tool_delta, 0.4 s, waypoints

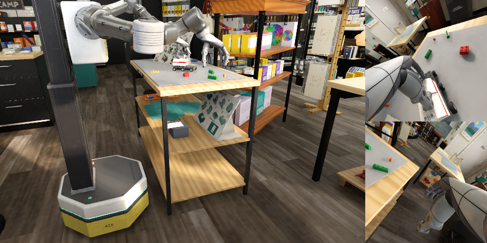R 146 177 1163, 0 100 0, 94 0 33, 81, tips 11 2 134, 25 100 136, 6 100 135, -11 100 131. L -2 221 1724, -1 100 0, -94 -1 34, 25, tips 15 -21 122, 17 -77 124, 7 -48 68, -11 -47 60. Base. Camera 1167, -1 38 92, 100 2 0

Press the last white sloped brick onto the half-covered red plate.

R500500500500500500501t500500500i500500500r500500500 L499500499500500501485t505489498i501512496m500500500r500500500 B500500500
